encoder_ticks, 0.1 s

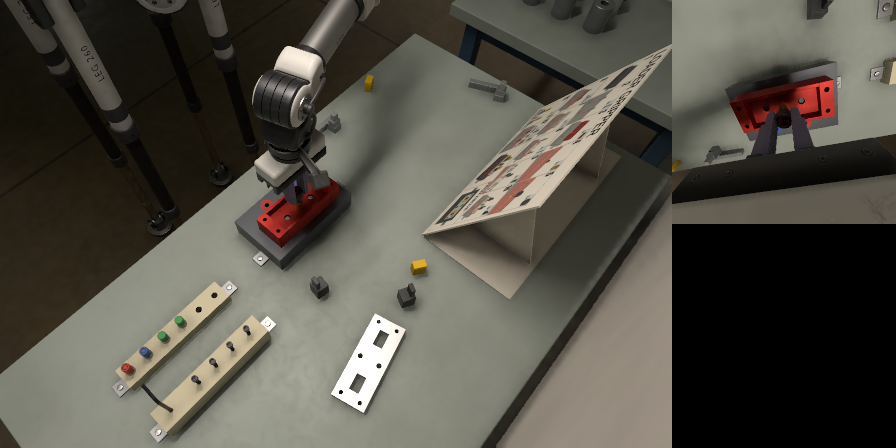R joints -49 97 89 123 83 87 107, 636 -89 108, 0 0 -100, 0 -100 0, 20. Torso joints 671. Base. Camera 1019 -389 823, -35 36 -87, 74 67 -2
1491,3154,3061,3442,2996,3038,3263,20,671,0,0,2048

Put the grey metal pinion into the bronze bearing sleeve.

1494,3152,3068,3439,2996,3040,3264,0,671,0,0,2048
